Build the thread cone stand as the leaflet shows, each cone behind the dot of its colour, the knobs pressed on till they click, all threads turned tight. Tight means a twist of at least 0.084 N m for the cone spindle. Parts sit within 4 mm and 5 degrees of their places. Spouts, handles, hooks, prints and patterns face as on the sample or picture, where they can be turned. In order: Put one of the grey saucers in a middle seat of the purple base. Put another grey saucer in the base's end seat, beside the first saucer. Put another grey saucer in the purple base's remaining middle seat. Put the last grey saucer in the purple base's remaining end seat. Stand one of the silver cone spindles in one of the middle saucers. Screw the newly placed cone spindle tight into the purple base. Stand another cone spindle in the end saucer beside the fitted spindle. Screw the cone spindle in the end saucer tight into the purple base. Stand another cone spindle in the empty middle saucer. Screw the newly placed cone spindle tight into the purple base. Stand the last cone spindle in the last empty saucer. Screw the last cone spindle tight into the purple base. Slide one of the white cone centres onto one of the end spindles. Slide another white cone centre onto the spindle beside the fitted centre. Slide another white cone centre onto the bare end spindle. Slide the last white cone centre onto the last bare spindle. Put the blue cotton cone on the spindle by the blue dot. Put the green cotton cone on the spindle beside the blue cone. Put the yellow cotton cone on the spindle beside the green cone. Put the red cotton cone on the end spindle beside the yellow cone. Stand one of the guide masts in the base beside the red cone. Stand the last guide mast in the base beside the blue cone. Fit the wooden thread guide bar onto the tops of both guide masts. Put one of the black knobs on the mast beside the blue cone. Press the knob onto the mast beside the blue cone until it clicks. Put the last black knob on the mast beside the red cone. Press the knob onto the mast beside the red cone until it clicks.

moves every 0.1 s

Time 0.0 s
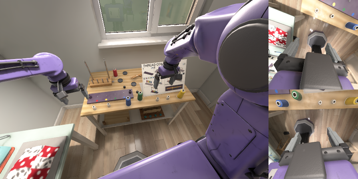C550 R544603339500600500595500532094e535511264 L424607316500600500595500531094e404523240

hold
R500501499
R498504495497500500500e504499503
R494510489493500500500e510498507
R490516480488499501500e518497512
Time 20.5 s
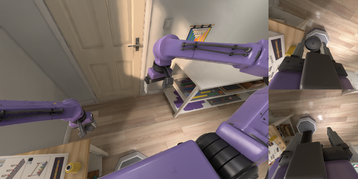C550 R529596326500600500595500531094e605540290 L434644292500600499593500536057e404526246

B474500501
B465500500
B457500500
B450500500
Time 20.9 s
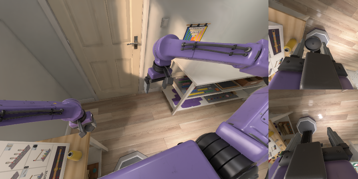C550 R529596326500600500595500531094e604540293 L434644292500600499593500536057e403526248

L500500499 B443500500
B438500500
B434500500
B431500500
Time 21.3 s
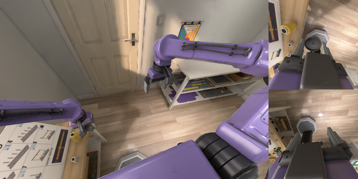C550 R529596326500600500595500531094e604540294 L434644292500600499593500536057e403526249

B430500500
B429500500
B430500500
B432500500
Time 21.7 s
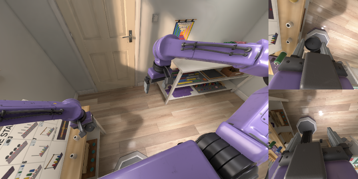C550 R529596326500600500595500531094e604540294 L434644292500600500593500536057e403526250

B436500500
B440500500
B446500500
B453500500
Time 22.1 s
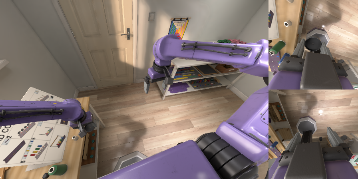C550 R529596326500600500595500531094e604540293 L434644292500600500593500536057e403526249

B460500500
B468500500
B477500500
B487500500
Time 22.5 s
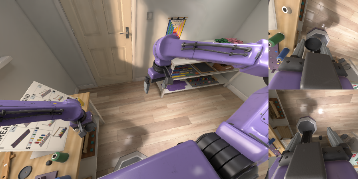C550 R529596326500600500595500531094e605540291 L434644293500600500593500536057e403526247

B495500501
L499501502 B500500507
B501500518
B500500531
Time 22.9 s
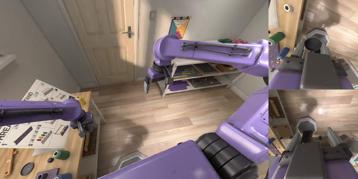C550 R529596326500600500595500531094e606540288 L434644292500600499593501536057e404526246

R498499498 L499500498 B500500542
R498499498 B500500551
L499500499 B500500560
L499500500 B500500567
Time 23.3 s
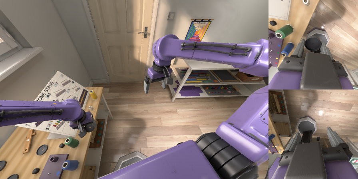C550 R529596326500600500595500531094e607540288 L434644292500600500593500536057e404526248

R499500501 B500500573
B500500577
B500500580
B500500580
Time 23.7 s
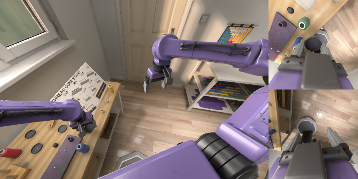C550 R528596326500600500595500531094e607539287 L434644292500600500593500536057e405526249

L500500500500499500500 B500500579
B500500576
B500500572
B500500566
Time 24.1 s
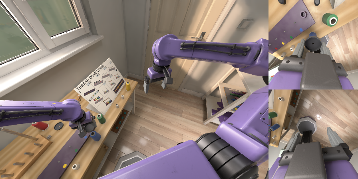C550 R528596326500600500595500531094e606539288 L434644292500600500593500537057e404526248

B500500558
R501500499 B500500549
B500500539
B500500529
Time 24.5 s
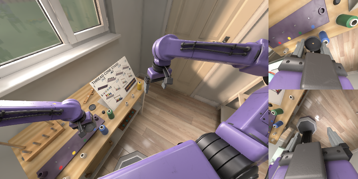C550 R529596326500600500595500531094e606539289 L434644292500600500593500537057e404526247

B500500517
R502500500 L501500501500501500500
hold
hold
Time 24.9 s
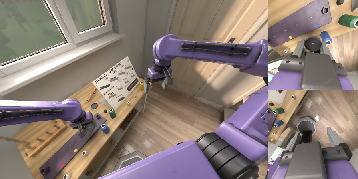C550 R529596326500600500595500531094e605540290 L434644292500600500593500536057e404526246

hold
hold
hold
L494498499
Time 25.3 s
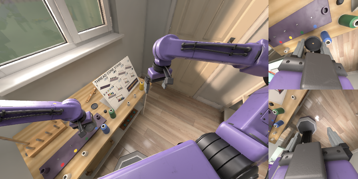C550 R529596326500600500595500531094e605540290 L434644292500600500593500536057e404526246

L488496499500499500500
L477494498500498500500
L469493497500497500500
L470495496500497500500
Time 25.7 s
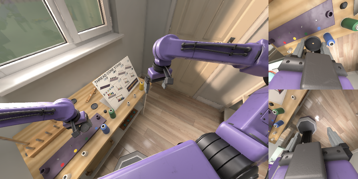C550 R529596326500600500595500531094e605540290 L426642291500600500592500538057e400526241

L476498497500497500500
L481502498e489505491
L481507498500498501500
L480522498
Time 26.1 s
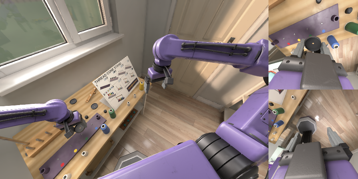C550 R529596326500600500595500531094e605540290 L419643291500600500591500541057e396527237

L479538498500498500500
L480549498500498500500e492523527
L483550498500498500500
L487540498
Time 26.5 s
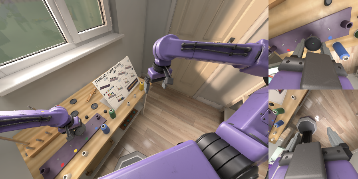C550 R529596326500600500595500531094e605540290 L414657290500600499591500543057e393534245

L491528499
L496515499
hold
hold
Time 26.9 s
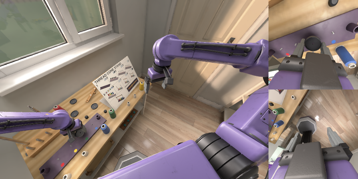C550 R529596326500600500595500531094e605540290 L411664290500600499590500543057e393538249

L500500500
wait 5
L499505500
L499511499
L499516499
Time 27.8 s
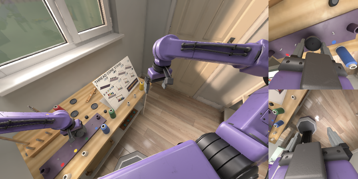C550 R529596326500600500595500531094e605540290 L411665290500600499590500543057e393539250

L499518499
L499516500e499511509
L499513499e499509507
L500508499
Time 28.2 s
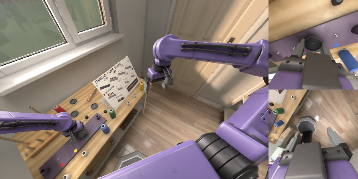C550 R529596326500600500595500531094e605540290 L411671289500600499590500543057e393542254

L500504500
hold
hold
hold
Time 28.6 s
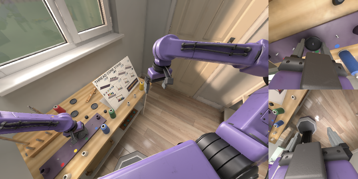C550 R529596326500600500595500531094e605540290 L411672290500600499590500543057e394543255

L500502500
L500504500
L500504500
L500502500500500500511
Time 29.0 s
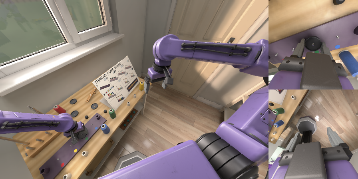C550 R529596326500600500595500531094e605540290 L411673290500600499590500543057e394543255

hold
hold
hold
hold
hold
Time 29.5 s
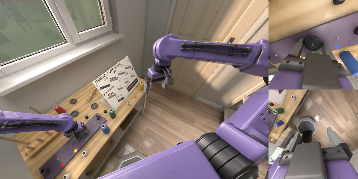C550 R529596326500600500595500531094e605540290 L411673290500600499590500543068e394543255

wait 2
L500494500
L500486500
L500473502
L501463506
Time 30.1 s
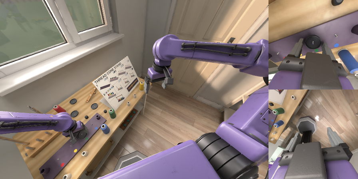C550 R529596326500600500595500531094e605540290 L411671289500600499590500543068e394541253

L502463523500501500500e496489483
L503469541500502500500e498501497
L503479557e501511513
L503485563500502500508e506516523
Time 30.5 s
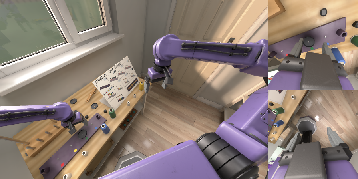C550 R529596326500600500595500531094e605540291 L411658301500600500591500542068e393539250

L504491558500502500500e508518526
L504494548
L503497533501502500500
L501499523
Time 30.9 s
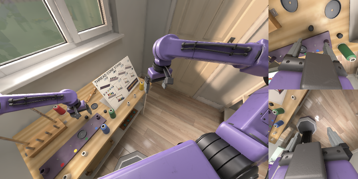C550 R529596326500600500595500531094e605540290 L413656318500600499592500540076e396544258

L501501522
L502504528500501500500
L503509541500502500500
L503516551500502500500
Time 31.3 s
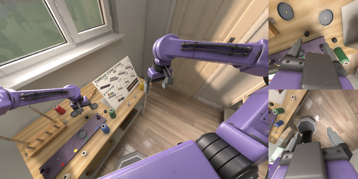C550 R529596326500600500595500531094e605540290 L413657327500600499592500538076e399549264

L503522554501502500500
L503525550501502500500
L503522539
L502516527
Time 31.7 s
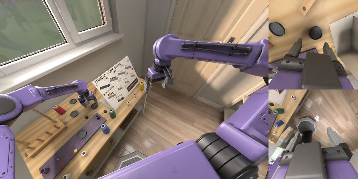C550 R529596326500600500595500531094e605540290 L414664344500600499593500536076e406563274

L501509515
hold
hold
hold
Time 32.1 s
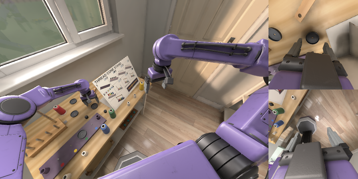C550 R529596326500600500595500531094e605540290 L414666348500600500593500536076e408567277

hold
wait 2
L499504499500501500500
L498510499e497509500
L498521498
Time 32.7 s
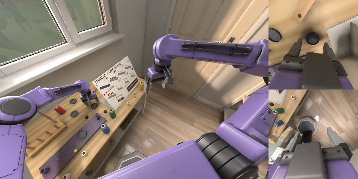C550 R529596326500600500595500531094e605540290 L414668348500600500594500535076e408568277

L498528499
L499528499
L500521500
L500512500
